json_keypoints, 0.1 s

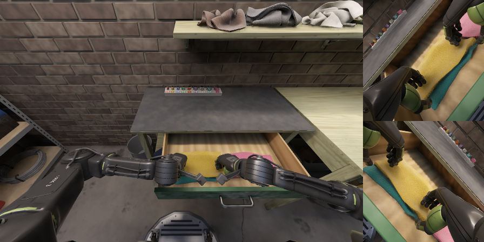R 323 -184 728, -10 -2 -100, 96 26 -10, 40, tips 15 19 124, 21 74 125, 4 75 125, -13 75 121, -27 77 109. L 328 4 727, -7 3 -100, -95 29 8, 40, tips 15 -19 124, 21 -75 125, 4 -74 125, -13 -75 121, -28 -77 109. Base. Head 0 45. Camera 102 -1 1280, 71 0 -71, 0 -100 0
{"right": {"points": [334.2, -181.0, 847.1, 293.9, -191.7, 730.6, 351.5, -176.0, 724.7], "thumb": [14.9, 19.4, 124.0], "index": [21.1, 74.2, 125.4], "middle": [4.1, 74.6, 124.9], "ring": [-12.5, 75.0, 121.4], "little": [-27.2, 76.8, 109.2]}, "left": {"points": [337.1, -0.5, 846.3, 299.4, 12.3, 729.1, 357.1, -5.2, 724.2], "thumb": [15.0, -19.0, 124.1], "index": [20.7, -74.6, 125.4], "middle": [4.1, -74.3, 125.3], "ring": [-12.8, -74.9, 121.2], "little": [-28.0, -77.1, 108.9]}, "base": [0.0, 0.0, 0.000], "head": [-0.001, 0.786]}

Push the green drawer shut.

{"right": {"points": [335.5, -180.8, 862.1, 295.5, -191.4, 745.6, 352.9, -175.8, 739.8], "thumb": [14.8, 19.5, 124.0], "index": [21.1, 74.1, 125.4], "middle": [4.1, 74.5, 124.9], "ring": [-12.6, 74.4, 121.4], "little": [-27.1, 77.0, 109.2]}, "left": {"points": [338.7, -1.3, 860.4, 300.8, 11.6, 743.3, 358.6, -5.9, 738.4], "thumb": [15.2, -18.9, 124.1], "middle": [4.1, -74.2, 125.1], "ring": [-12.9, -74.3, 121.8], "little": [-27.9, -77.1, 108.9]}, "head": [-0.003, 0.785]}
